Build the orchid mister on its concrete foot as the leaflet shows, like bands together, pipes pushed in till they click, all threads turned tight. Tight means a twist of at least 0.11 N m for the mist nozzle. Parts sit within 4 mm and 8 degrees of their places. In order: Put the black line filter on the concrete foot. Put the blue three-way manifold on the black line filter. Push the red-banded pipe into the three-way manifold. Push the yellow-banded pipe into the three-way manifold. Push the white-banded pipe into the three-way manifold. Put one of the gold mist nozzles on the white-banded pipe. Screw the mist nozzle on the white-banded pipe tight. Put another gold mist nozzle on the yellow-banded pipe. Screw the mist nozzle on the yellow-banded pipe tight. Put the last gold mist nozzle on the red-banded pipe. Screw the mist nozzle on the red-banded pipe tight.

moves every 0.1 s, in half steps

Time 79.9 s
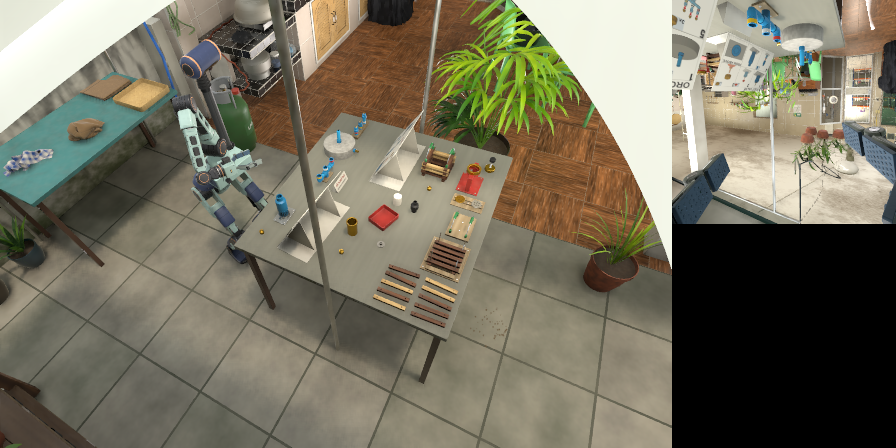C552 R369827618581507558442524578138e297764641

hold
R500496500
R500484500e500484500
R500468500e499466498
R500456500e500456500
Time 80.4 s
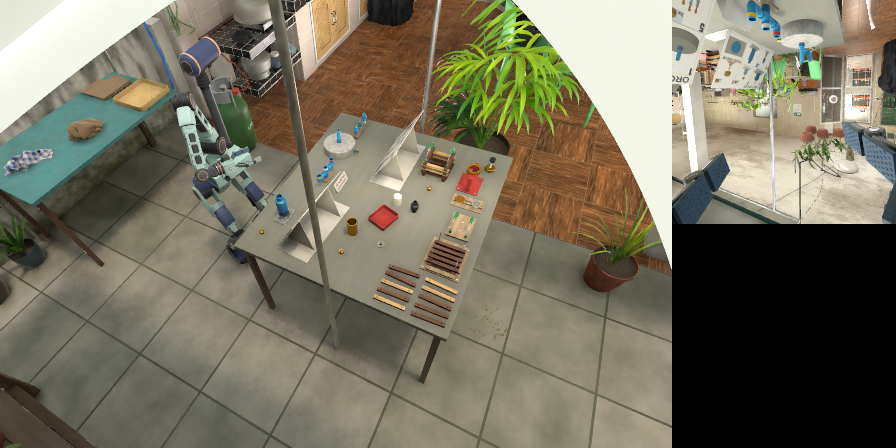C552 R369822618581507558442525578138e297760641

R500448500e502454506
R500450500e502456506
R500458500e500458500
R500460500e499460498
R500460500e500460500
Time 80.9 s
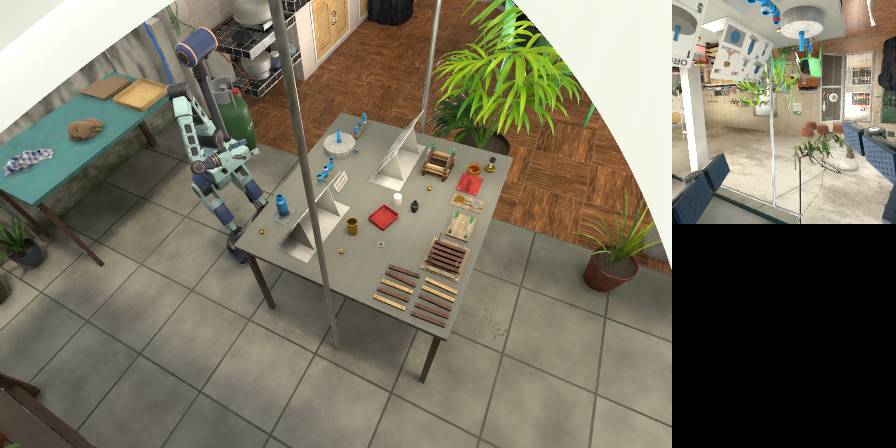C552 R369809618581507558442524578138e297748642

R500460500e500460500
R500462500e499460498
R500468500e498462494
R500478500e499470491
hold
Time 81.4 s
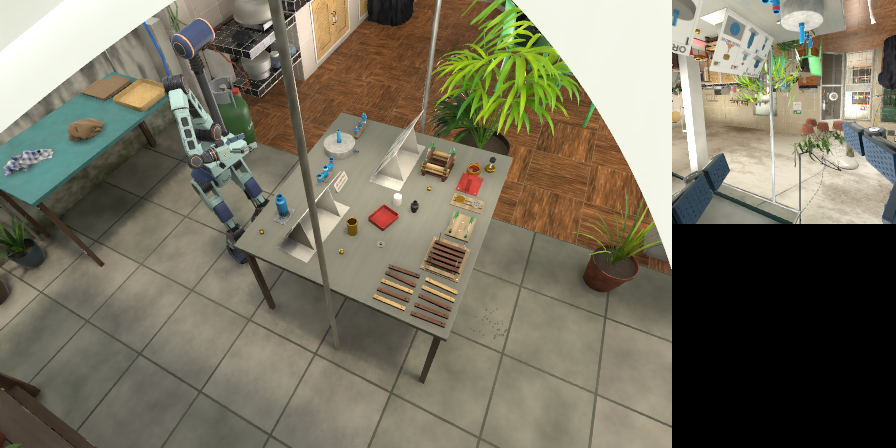C552 R369801618581507558442525578138e297738641

hold
R500500500
hold
hold
R503486498487494502494
R505476494473486504483
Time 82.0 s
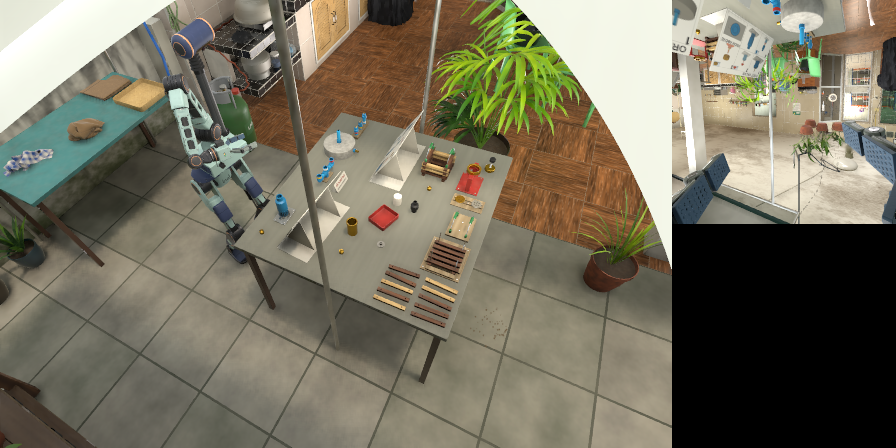C552 R369800617580510559441527576136e297737642

R516480484465480505500
R527488469460478506484
R534494462457478505500
R534498462457478505483
R534500462456478506500
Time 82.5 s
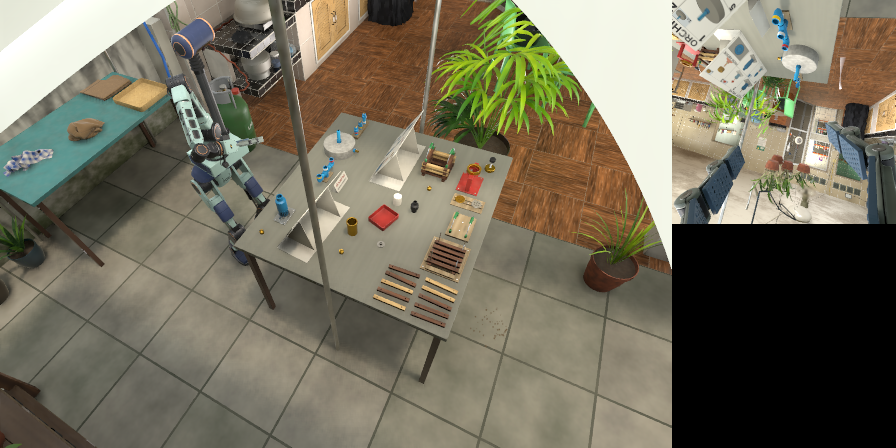C552 R375797610567535566427546551108e300738639

R537500458456478506483
R537500458457480505500
R538502460456480503483
R536504461456478503500
R533504460457478505485
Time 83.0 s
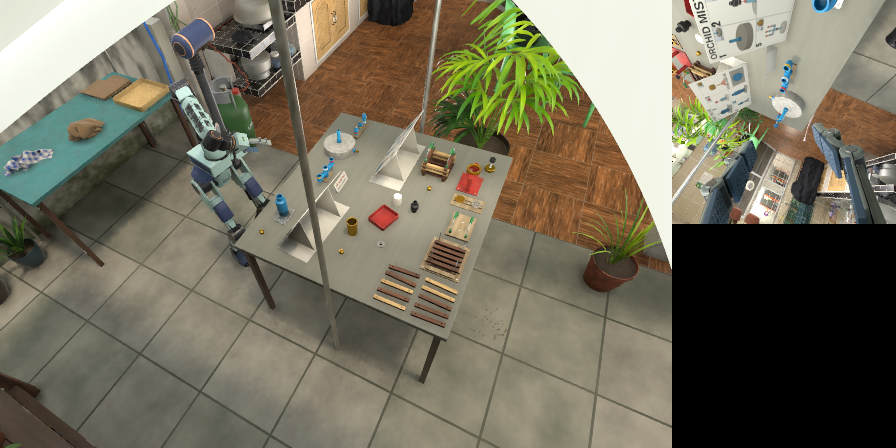C552 R386798598549566556417555507077e305741632

R533506460456480506500
R533510463456480506487
R531512467456478506500
R528516466455478504491
R523520470456478503500
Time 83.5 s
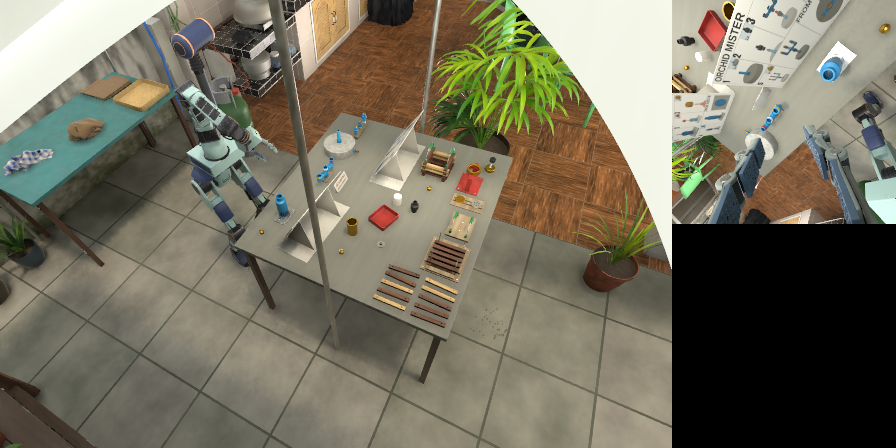C552 R394800588536586536417547471056e312742631

R519526475456478506496
R514534481456478506500
R511538488457478505500
R504546492457480505500
R499550496457480505500
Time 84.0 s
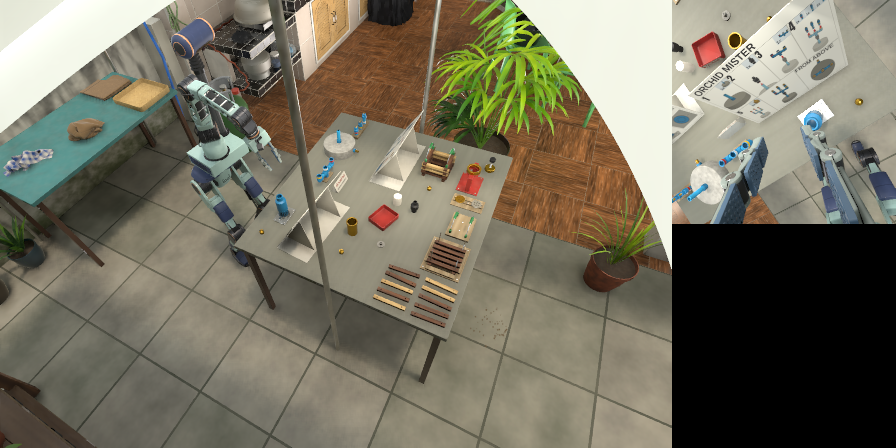C552 R399810582526596501426521436048e314739639

R497544499465482505500
R498534501471486503500
R499526498479490502500
R500518500487494502500
R500510500
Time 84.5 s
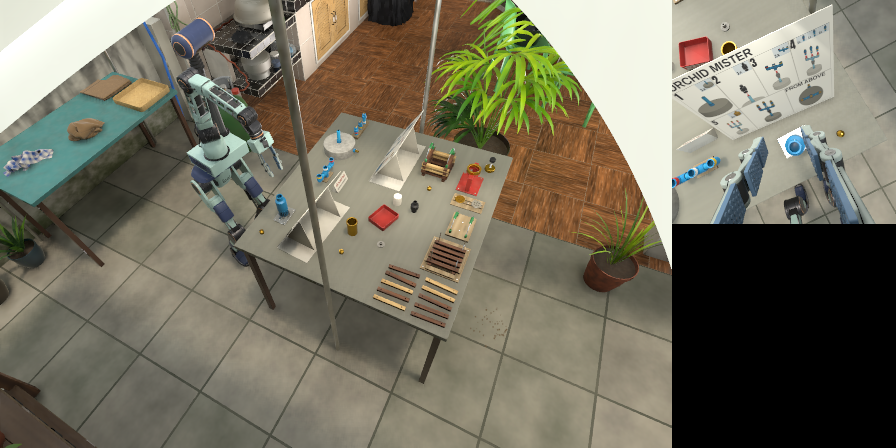C552 R399819582525595480435501424048e312737648

R498504501498500501500
hold
hold
hold
B501498495
B502493487
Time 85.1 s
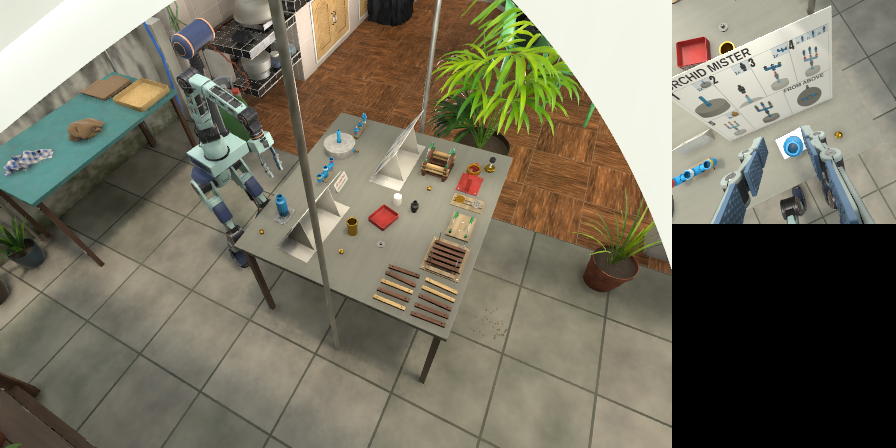C552 R398820582525595479435500424048e312736648

B503488477
B504484468
B505480460
B505476452
B506473444
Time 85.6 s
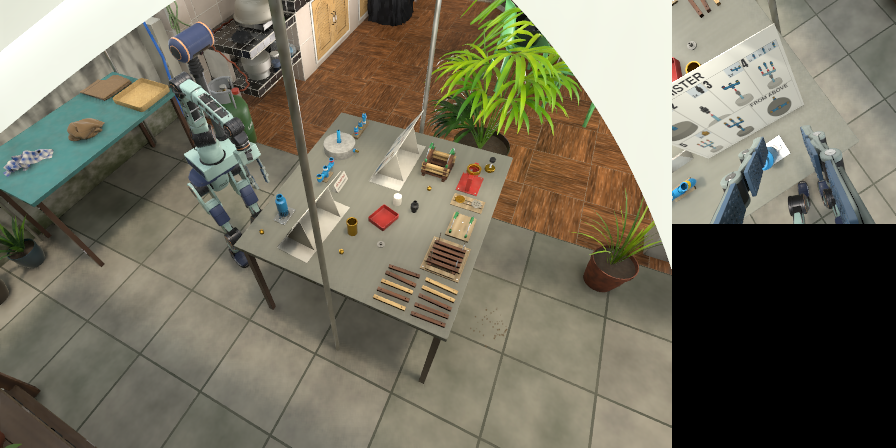C552 R384820563522595476427500432048e304736637

B507470438
B507467433
B507465430
B507463427
B508463426
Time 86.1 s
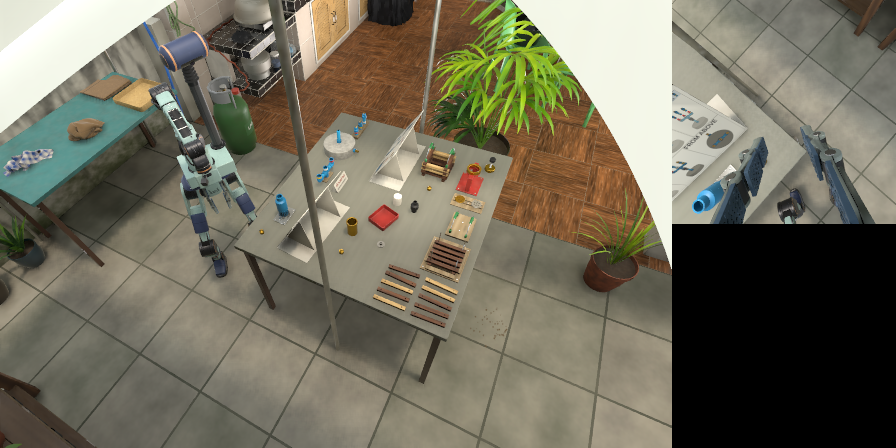C552 R339820526515595472411500455048e284736620

B508463424
B508463425
B507463426
B507465430
B507467434
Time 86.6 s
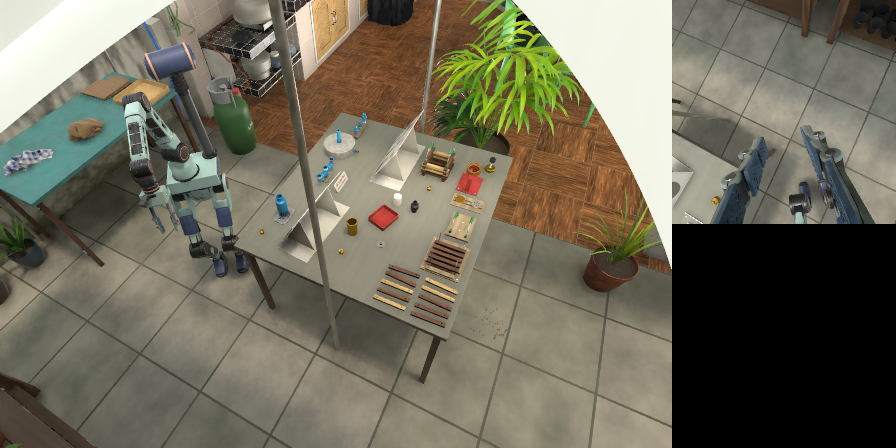C552 R285820501506595469402500482048e259736607

B507471441
B506474447
B505477453
B504481461
B504485469
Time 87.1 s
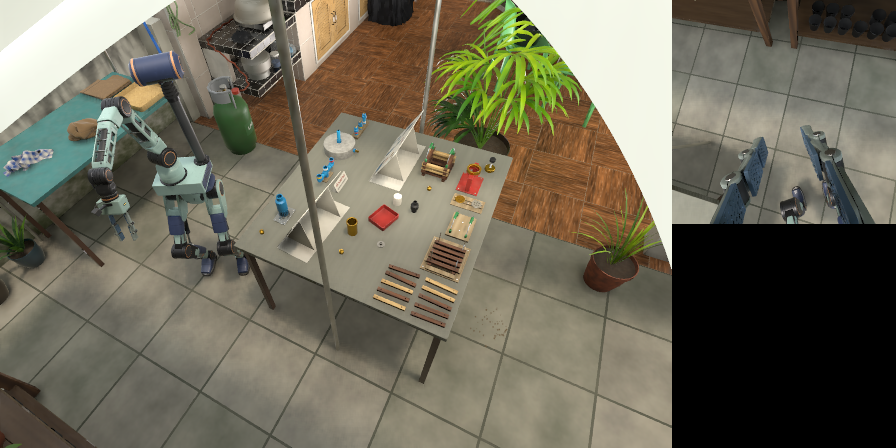C552 R244820494500595468400501501048e240736603

B503489478
B502494488
hold
B503499503
B508496509
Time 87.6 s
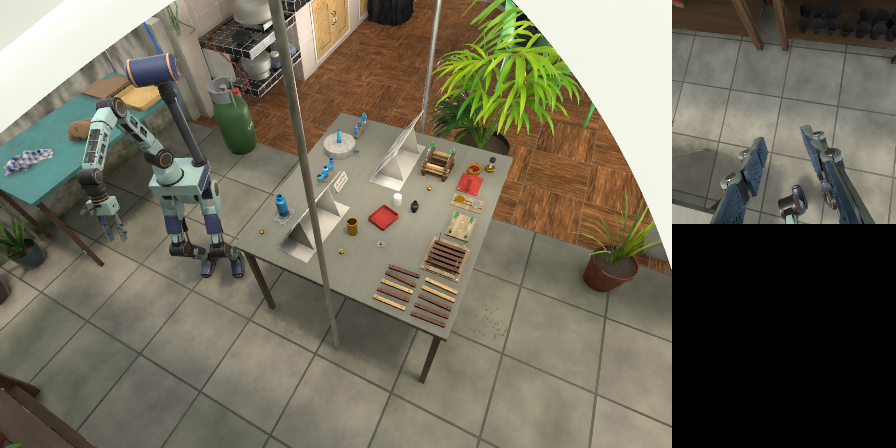C552 R236820494499595468400500506048e236736602

B514493513
B519492518
B524490522
B528488527
B532486531
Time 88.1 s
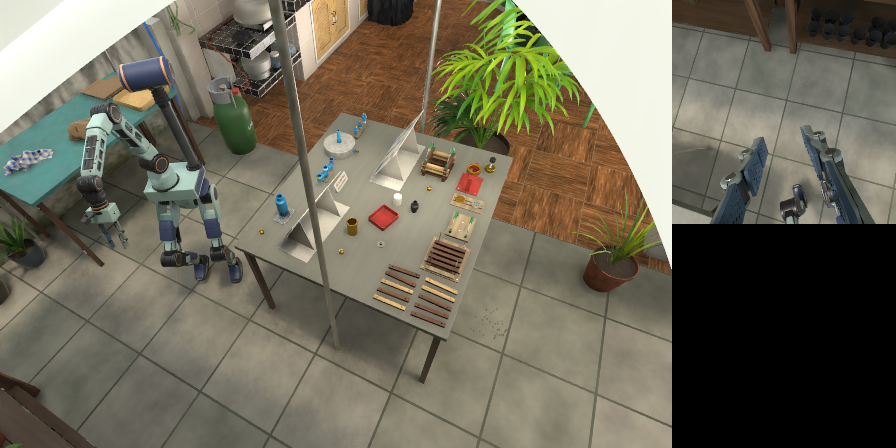C552 R241820482501595468400500498048e233736590

B537484535
B541483539
B545482544
B549481547
B552479550
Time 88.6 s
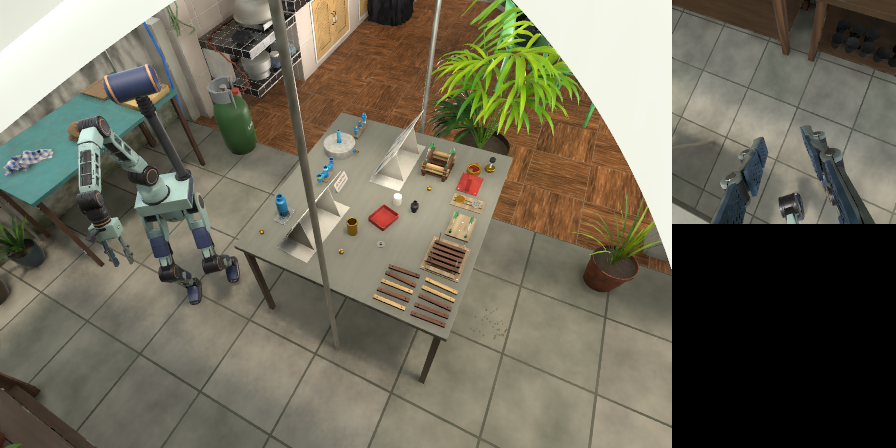C552 R253820463505595468401500484048e229736566

B556478553
B558477556
B561476558
B562476559
B565475562
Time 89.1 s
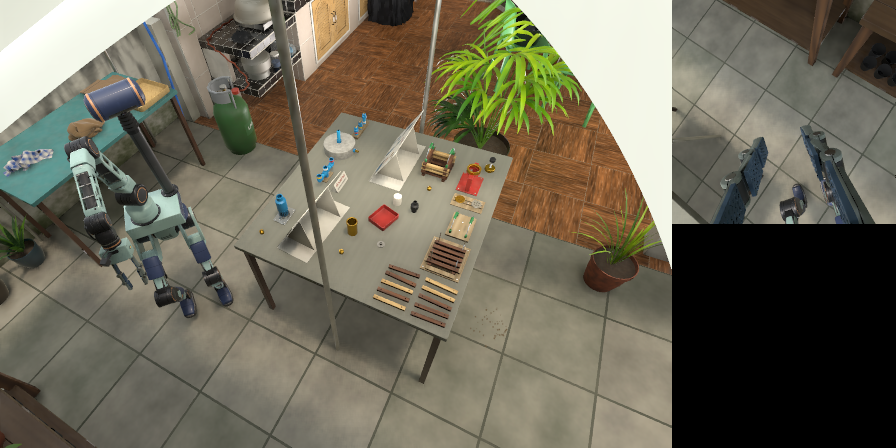C552 R275820437512595470407500464048e231736532

B567474564
B567474564
B569474565
B569474565
B568474565
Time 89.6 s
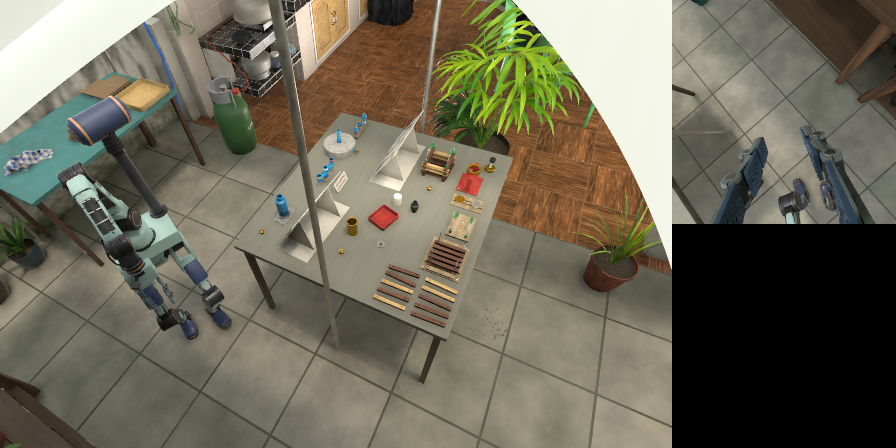C552 R308820413519595474419500442048e242736494

B567474565
B567474565
B566474563
B564475561
B563476560
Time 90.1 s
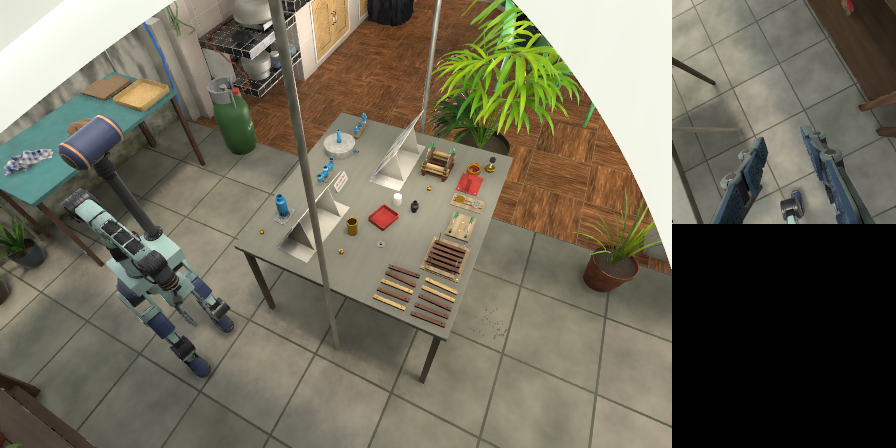C552 R346820398525595479435500424048e261736461

B560477557
B558477555
B554478552
B551479550
B547481545
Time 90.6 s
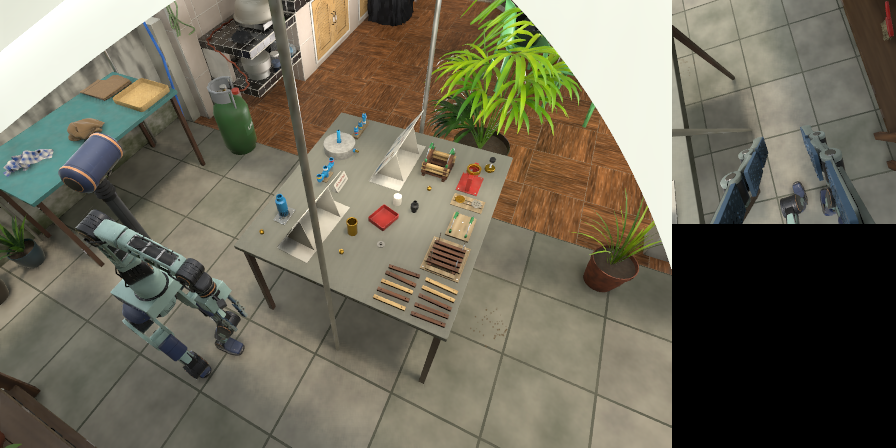C552 R384820393529595486454500411048e284736437

B543483541
B540484538
B536485535
B532486531
B527488526
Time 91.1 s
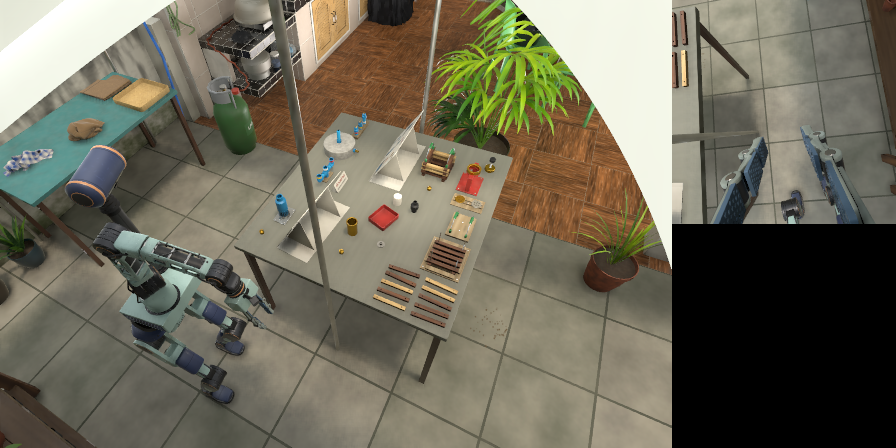C552 R407820394530595490468500405048e302736424

B522491521
B517493517
B512495512
B507496507
hold
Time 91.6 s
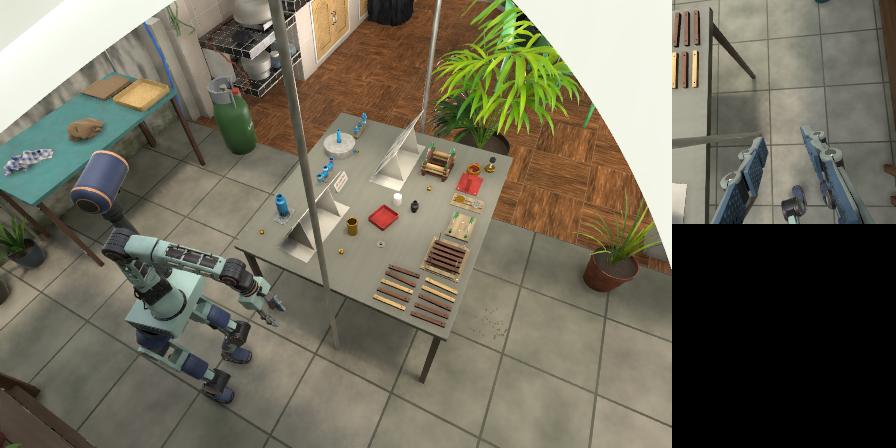C552 R416820396531595491473500404048e310736419

B503499501
B506498502
B511496503
B515494504
B520492505
